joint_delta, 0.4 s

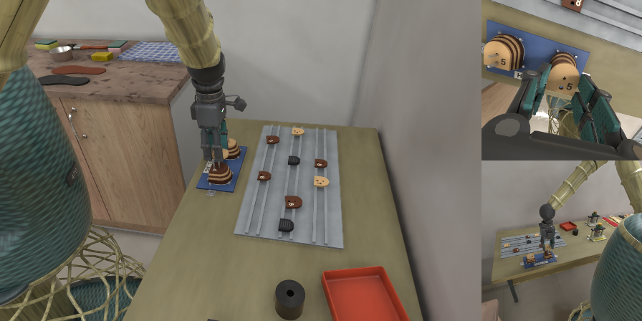R joints 139 5 52 120 -50 -47 98, 517 121 102, 1 -1 -100, -29 -96 0, 43. Torso joints 527. Base. Camera 535 -573 591, 5 79 -61, 99 -10 -4

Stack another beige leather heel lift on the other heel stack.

R499488494508495519511494 B500500500
